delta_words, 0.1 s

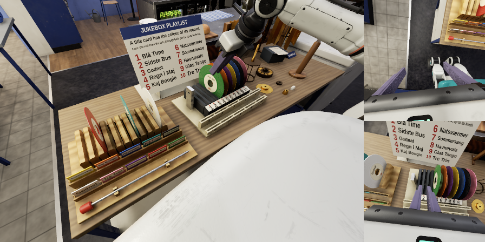R 128 292 515, -27 88 39, 83 0 56, 16. L -343 240 -109, 0 100 0, 68 0 74, 128. Base. Head -41 49. Camera 1302, 0 75 66, 100 0 0

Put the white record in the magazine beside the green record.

R left 43 near 29 tipaway 0 L right 0 B500500500 E500499
